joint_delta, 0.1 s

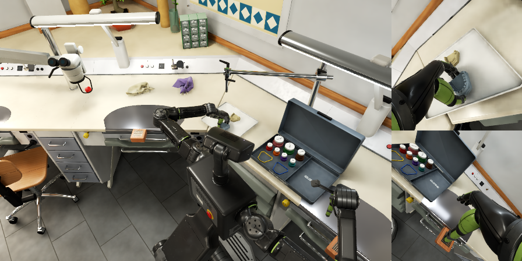R joints 122 82 -78 122 -77 90 -155, 353 -310 247, 0 0 -100, 95 33 0, 96, tips 15 -12 123, 21 106 124, 4 106 125, -13 107 122, -28 104 102. L joints 61 102 -69 118 68 -52 42, 390 483 30, 0 0 -100, -96 -26 0, 55, tips 15 -11 124, 24 -82 125, 7 -80 125, -10 -41 58, -21 -40 52. Torso joints 357. Base. Camera -346 -494 1235, 33 62 -71, 85 -53 -6

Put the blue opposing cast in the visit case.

L510500523509516469495485t502483498i499511499m500508498r500500499l500500499 B500500500
